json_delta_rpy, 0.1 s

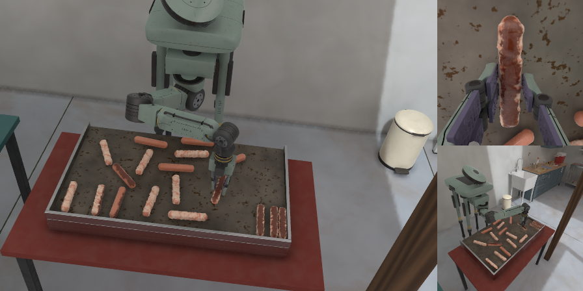R 686 175 74, -1 0 -100, -18 -98 0, 28. Base. Camera 1789 153 1284, -74 0 -68, -8 99 9

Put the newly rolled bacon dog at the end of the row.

{"arm": {"position": {"x": 12.2, "y": 19.5, "z": 0.5}, "rotation": {"roll": 0.0, "pitch": 0.1, "yaw": 2.1}, "grip": 0.22}}
